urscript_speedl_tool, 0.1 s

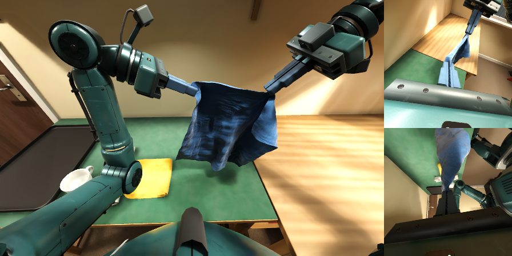R 180 121 286, -65 76 0, 14 11 -98, 2. L -3 133 300, 85 46 23, 26 1 -97, 2. Base. Head 0 40. Camera 1309, 0 64 77, 100 0 0

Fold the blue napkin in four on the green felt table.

speedl(in_tool([0.017, 0.000, 0.000, 0.00, 0.00, 0.00]), a=5) # right
rq_move(250) # right
speedl(in_tool([0.010, 0.000, -0.014, -0.04, -0.06, 0.11]), a=5) # left
rq_move(255) # left
set_base([0.000, 0.000, 0.00])
set_head([0.00, 0.00])
